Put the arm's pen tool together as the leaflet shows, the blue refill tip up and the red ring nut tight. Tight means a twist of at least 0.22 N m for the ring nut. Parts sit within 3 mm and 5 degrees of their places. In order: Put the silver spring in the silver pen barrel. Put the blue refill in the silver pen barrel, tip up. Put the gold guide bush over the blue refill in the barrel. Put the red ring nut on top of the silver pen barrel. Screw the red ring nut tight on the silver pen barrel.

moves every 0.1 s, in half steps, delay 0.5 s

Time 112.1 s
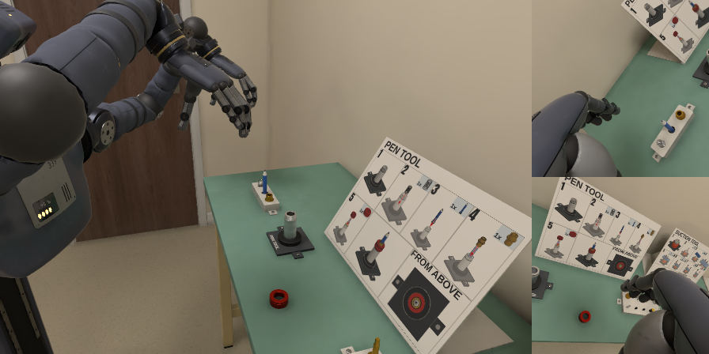C526 R478552409500600500599500485096t515488623i521606624m504606625r487607622l472604602e445526335 L477567515500600500401500515096t515512623i521394624m504394625r487393622l472396602e406577543

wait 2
R498502502502500502500
R495504505507500505500
R491508507511500508500e499502490
R485510510516500512500e496500486
R480512515520502513500e498504484
R476512518525502519500e499506480
R473512520530504522500e500510476
R465510523534506527500e500512474
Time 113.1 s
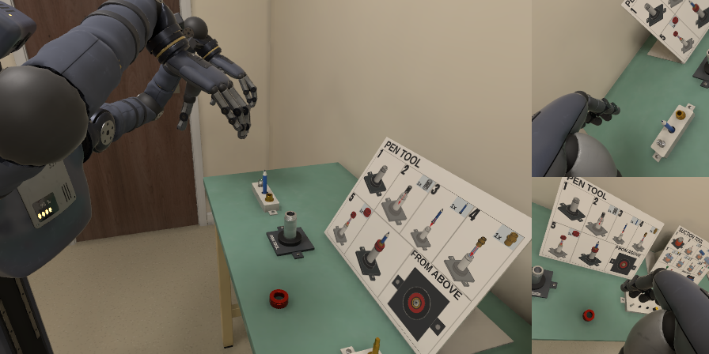C526 R477553410497600505599504485096t515488623i521606624m504606625r487607622l472604602e445526334 L477567515500600500401500515096t515512623i521394624m504394625r487393622l472396602e406577543

R459506526539508533500e498512470
R454500527542510536500e495512466
R449494526543514542500e495514464
R447484526546516550500e494516462
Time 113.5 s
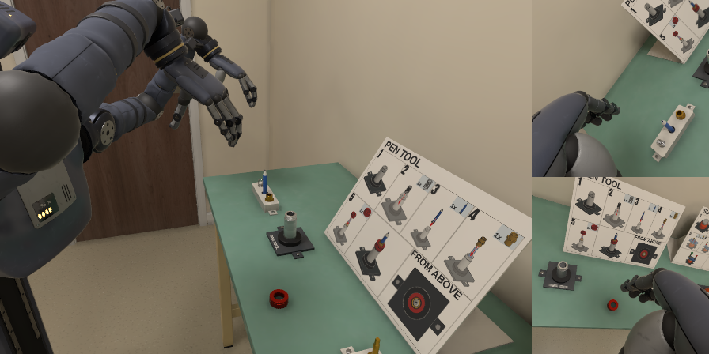C526 R470556415482595526596522486096t515488623i521606624m504606625r487607622l472604602e445527330 L477567515500600500401500515096t515512623i521394624m504394625r487393622l472396602e406577543

R445472526547520556500e494518460
R447462522548524564500e492520459
R450450518549528570500e490522457
R457438512548530576500e487522455
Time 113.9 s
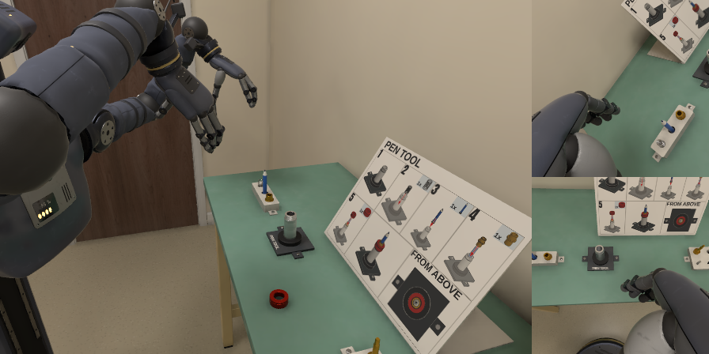C526 R461555422463577552587549489096t515488623i521606624m504606625r487607622l472604602e444530323 L477567515500600500401500515096t515512623i521394624m504394625r487393622l472396602e406578543

R468426505547532584500e485524456
R483420496546534590500e483526454
R500416488543534597500e483528454
R519416477542534603500e481528454
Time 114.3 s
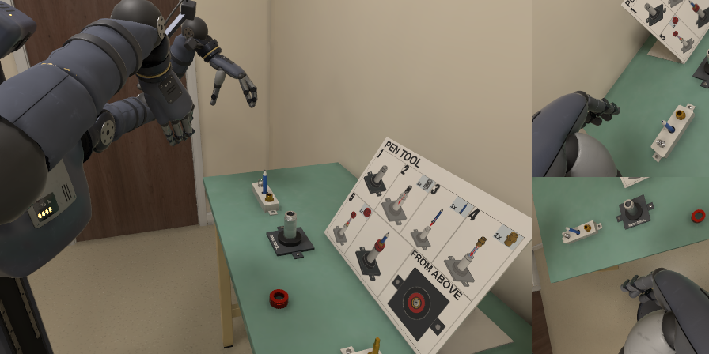C526 R447543429450525583548588502096t515488623i521606624m504606625r487607622l472604602e442534314 L477567515500600500401500515096t515512623i521394624m504394625r487393622l472396602e406578543

R535420464543534609500e477530453
R555428451543536611500e473532452
R574438438543536615500e471532454
R592450424546536617500e469534454
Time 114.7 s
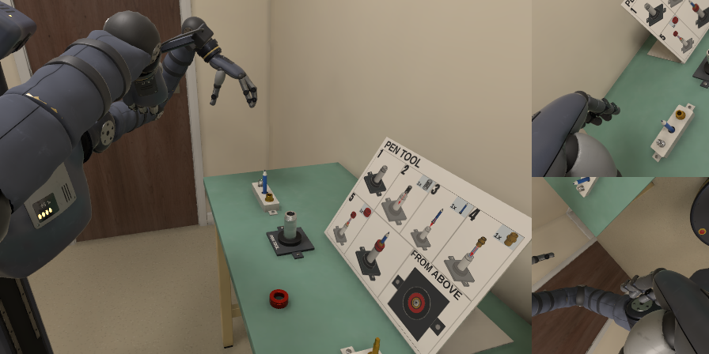C526 R445526428472474592494597525096t515488623i521606624m504606625r487607622l472604602e438539305 L477567515500600500401500515096t515512623i521394624m504394625r487393622l472396602e406577543

R604466410549538612500e467534456
R610484397550540606500
R606500385549542596500
R599512376545546586500
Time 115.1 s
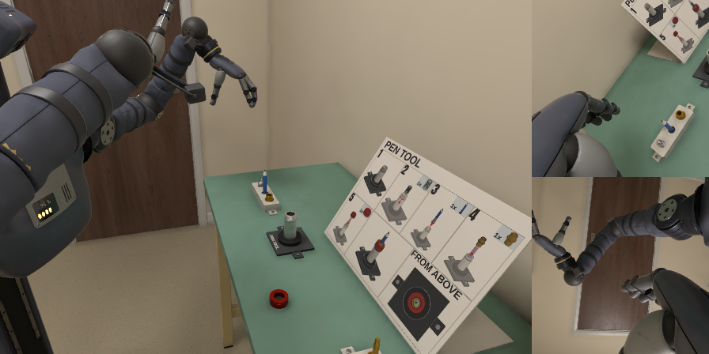C526 R462508416541448575436543564096t515488623i521606624m504606625r487607622l472604602e432544295 L477567515500600500401500515096t515512623i521394624m504394625r487393622l472396602e406577543

R588524370544546580500
R573534366543546574500e466524473
R557544366539548569500e470526476
R539554371536546565500e468522476
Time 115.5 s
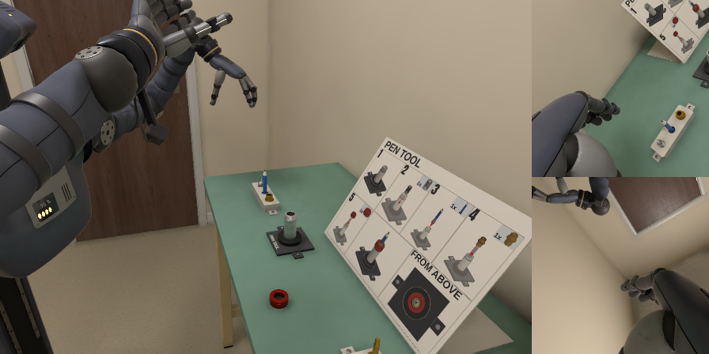C526 R484506395586474544450476583096t515488623i521606624m504606625r487607622l472604602e425551286 L477567515500600500401500515096t515512623i521394624m504394625r487393622l472396602e406577543

R522560375536544563500e469516480
R507566382535544559500e469514482
R492568392531542558500e471512484
R477568402528538554500e472512486
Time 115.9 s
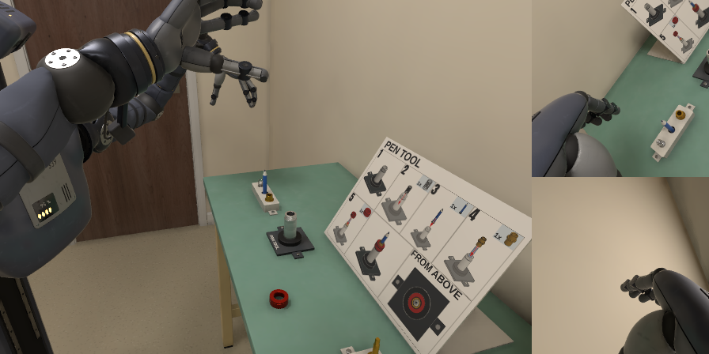C526 R501515366598519510504436577096t515488623i521606624m504606625r487607622l472604602e417556279 L477567515500600500401500515096t515512623i521394624m504394625r487393622l472396602e406578543

R467566412526536553500e472512486
R458562421524534549500e472508488
R451558432521532547500e474510488
R447552441519528544500e476506491
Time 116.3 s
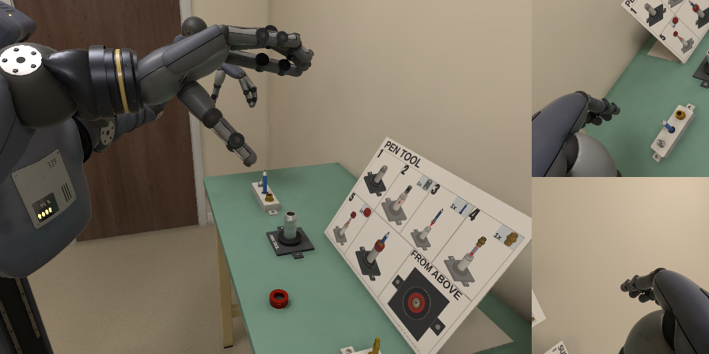C526 R501533337576565492561435545096t515488623i521606624m504606625r487607622l472604602e410559275 L477567515500600500401500515096t515512623i521394624m504394625r487393622l472396602e406577543

R446546449516526540500e479504493
R445540456514524536500e479504493
R448536463513520532500e483508494
R451530469510518529500
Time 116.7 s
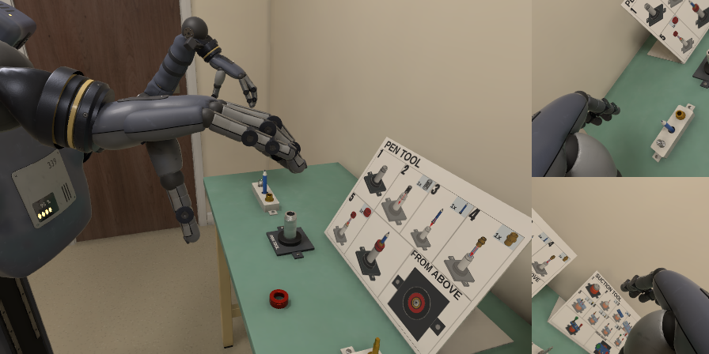C526 R492546322549587490586453520096t515488623i521606624m504606625r487607622l472604602e404562272 L477567515500600500401500515096t515512623i521394624m504394625r487393622l472396602e406577543

R454524475508516527500
R458518478506512523500
R467514483505510518500
R474510488504508514500
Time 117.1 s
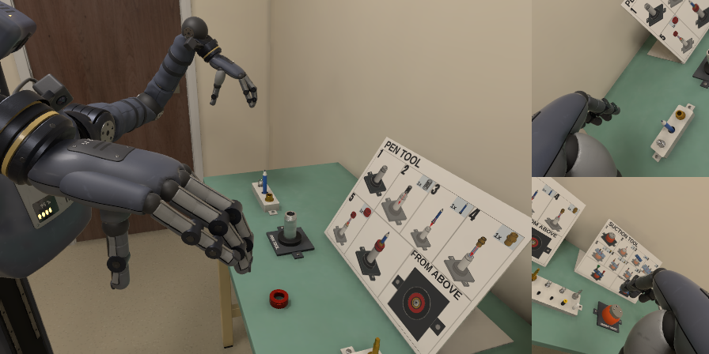C526 R479556313523597495597477499096t515488623i521606624m504606625r487607622l472604602e399563271 L477567515500600500401500515096t515512623i521394624m504394625r487393622l472396602e406577543

R480506491501506510500
R487504496501504506500
R496502499501502504500
R500500500500500502500
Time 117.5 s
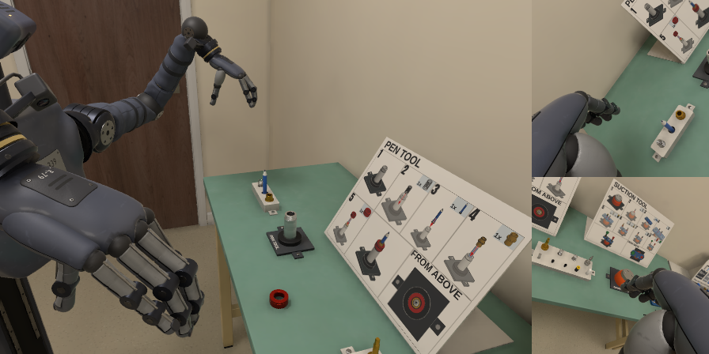C526 R470561308505600499599494489096t515488623i521606624m504606625r487607622l472604602e395563270 L477567515500600500401500515096t515512623i521394624m504394625r487393622l472396602e406577543

hold
hold
hold
hold
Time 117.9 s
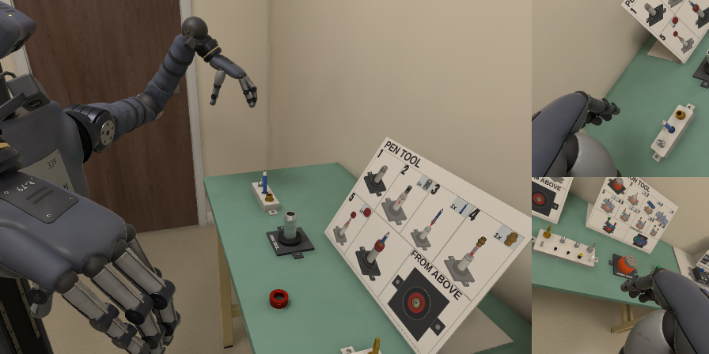C526 R466562307500600500599500485096t515488623i521606624m504606625r487607622l472604602e394563270 L477567515500600500401500515096t515512623i521394624m504394625r487393622l472396602e406577543

Ri501500500r500487501l500497502
Ri502500500m501500500r500460494l502476507
Ri502500500m502500500r502439468l506444494
Rm502500500r503450451l507440465
Rr502477458l504464454
Rr501496479l501492468
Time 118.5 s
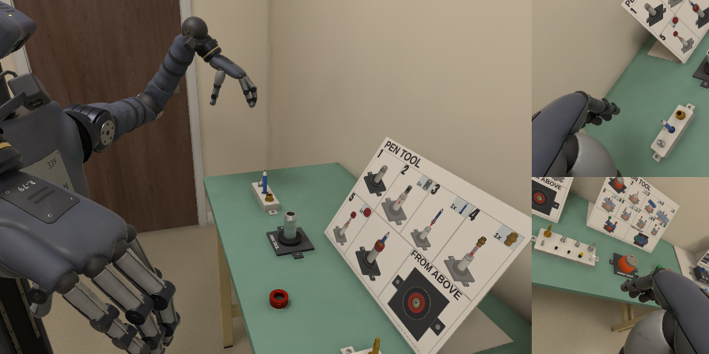C526 R467561307500600500599500485096t515488623i521606624m504606625r488603622l472604603e395563270 L477567515500600500401500515096t515512623i521394624m504394625r487393622l472396602e406577543

Rl500501486
Rr500500495
Rr500500495
Rr500501497 Li501500500r500513502l500503502
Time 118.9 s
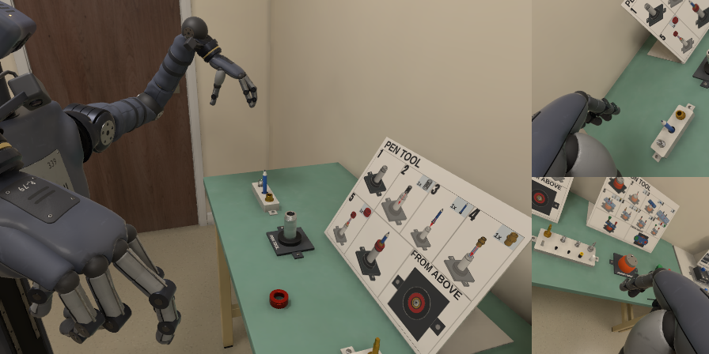C526 R467561307500600500599500485096t515488623i523606624m506606625r490540576l479538574e395563270 L477567515500600500401500515096t515512623i521394624m504394625r487393622l472396602e406577543

Rr500500499 Li502500500m501500500r501546492l502524507
Li502500500m502500500r502561468l506556494
Lr502548450l507560465
Lr502520459l504536454
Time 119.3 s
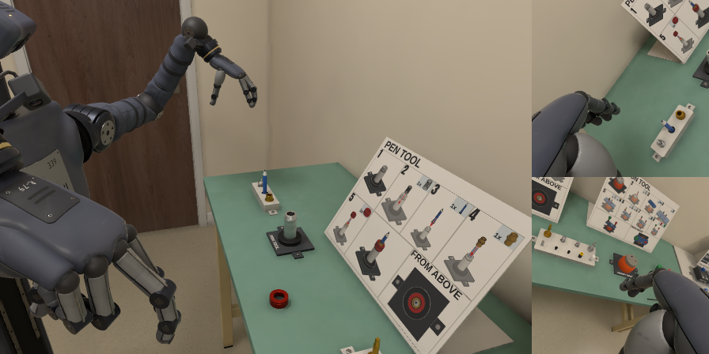C526 R467562307500600500599500485096t515488623i523606624m506606625r490540567l478539560e395563270 L477567515500600500401500515096t515512623i521394624m504394625r487393622l472396602e406577543

Ll501508468
Ll500499486
Lr500500495
Lr500499495l501500497 B501500505
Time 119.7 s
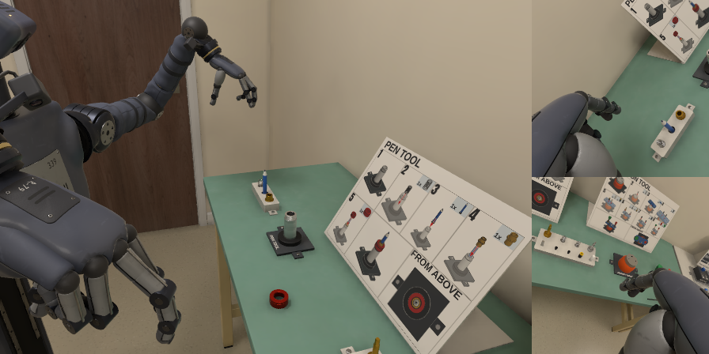C526 R467562307500600500599500485096t515488623i523606624m506606625r490540566l478539560e395563270 L477567515500600500401500515096t515512623i523394624m506394625r489457591l477453595e406577543

Lr500500498 B504500517
R500500500 L500500500r500500499 B508500534
R505500503 L500502502r500500499 B511500548
L501502504 B514501559
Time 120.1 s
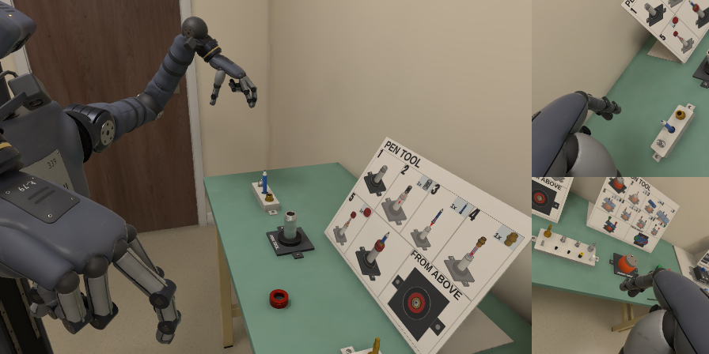C526 R467562307500600500599500486096t515488623i523606624m506606625r490540566l478539560e395563270 L477567515500600500401500515096t515512623i523394624m506394625r490460568l479461561e406577543

B516501567
R500500502 B517501570
L498500502 B517501569
B516501566
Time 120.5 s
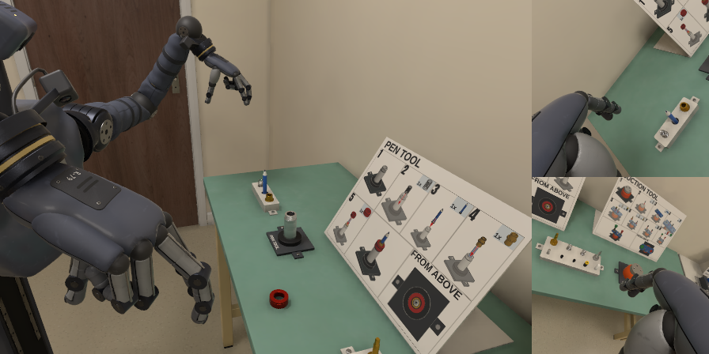C526 R478561315500600500600500494096t515488623i523606624m506606625r490540566l478539560e410563272 L470567523500600500400500506096t515512623i523394624m506394625r490460567l479461560e397578545

B514501560
L500500498 B511501549
B508500535
R497498496 L499498496 B505500519
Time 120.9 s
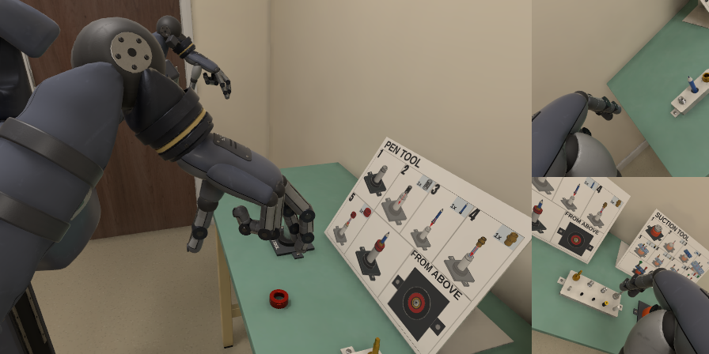C526 R502562340500600500599500515096t515488623i523606624m506606625r490540566l478539560e444563284 L451567542500600500401500485096t515512623i523394624m506394625r490460566l479461560e375578548

R497498494 L501498496
R499500494 L504498497
hold
hold
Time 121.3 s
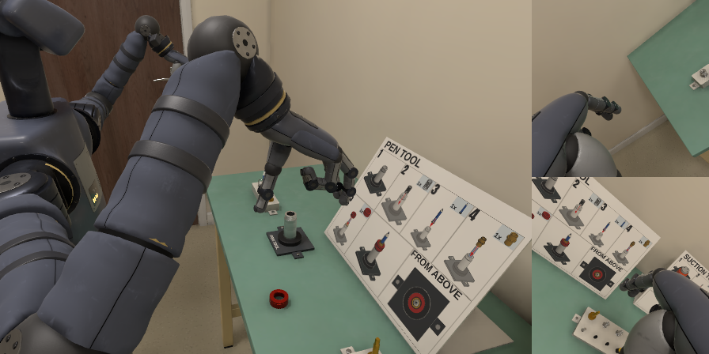C526 R517562362500600500595500530096t515488623i523606624m506606625r490540566l478539560e467563296 L434567554500600500405500470096t515512623i523394624m506394625r490460566l479461560e359578547

hold
L513508494500502500500t500497501i500506501m500503500
L528518484500506500500t500489501i500515501m500512500
L548530471500506500500t500488501i501514501m500512500
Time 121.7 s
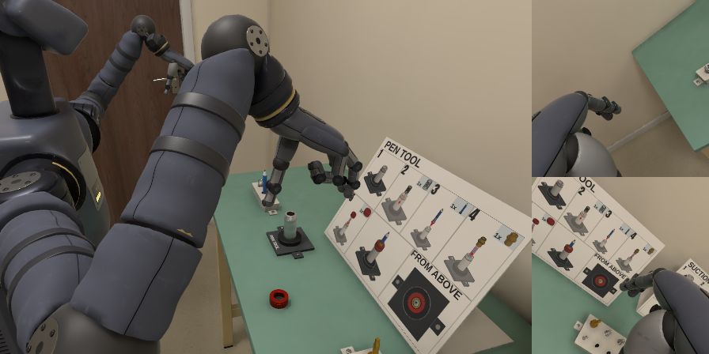C526 R517561362500600500595500531096t515488623i523606624m506606625r490540566l478539560e469563297 L434566553500600500405500469096t515512623i523394624m506394625r490460566l479461560e358577547

L565542462500506500500t500487500i501511500m500512500
L576550454500508500500t500489500i500511500m500512500
L582552451500510498500t500487500i500511500m500512500
L584554451500510498500t500486500i500511500m500512500
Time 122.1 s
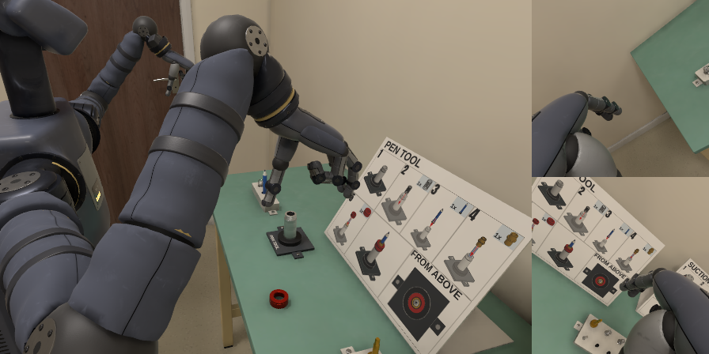C526 R517561362500600500595500531096t515488623i523606624m506606625r490540566l478539560e469563297 L437568552500600500404500471093t515508624i523402626m506398625r490460566l479461560e358577547

L584554451500510498500t500489500i500505500m500512500
L584554451500510498500t500497500i500506500m500505500
L586554451500508498500t500498500m500504500e559428499
L586554451500508498500t500501500i500501500m501500500
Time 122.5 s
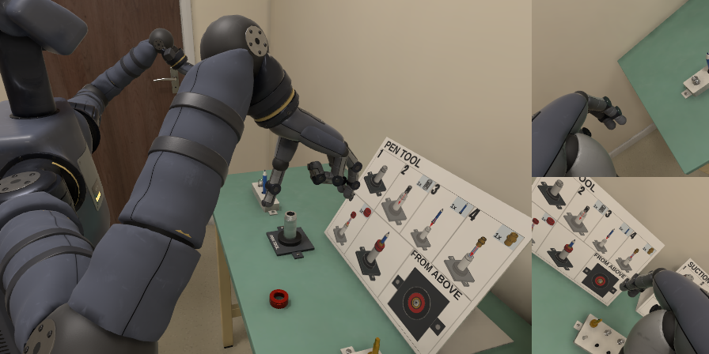C526 R517562362500600500595500531096t515488623i523606624m506606625r490540566l478539560e469563297 L453579543499600500403499477060t515492624i524418626m506415625r490460566l479461560e361569548

L586556451500510498500t500493499i500503499m500505499r500500499l500500499
L584554451500510498500t500497500i500500499m500501500r500500499l500499500
L582554451498510498500t500494499i500503499m500503499
L576560456497510496500t500501500i500499500m500499500r500500501l500500501
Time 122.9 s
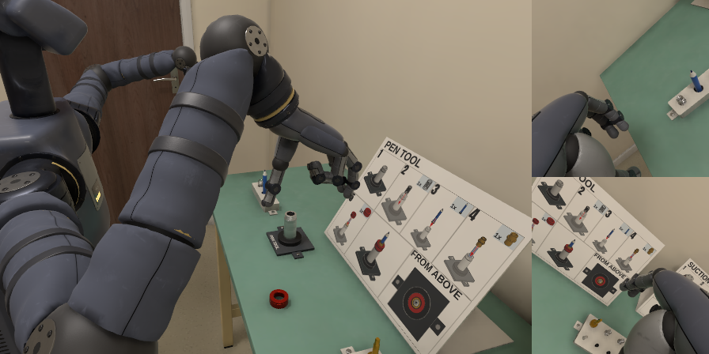C526 R517561362500600500595500531096t515488623i523606624m506606625r490540566l478539560e469563297 L471590532499600501401499484042t515483624i524426626m506425625r490460566l479461560e370553548

L563566464499508496500
L537570478500508498500
L515568492500508498500
L504556499500506498500e522506497
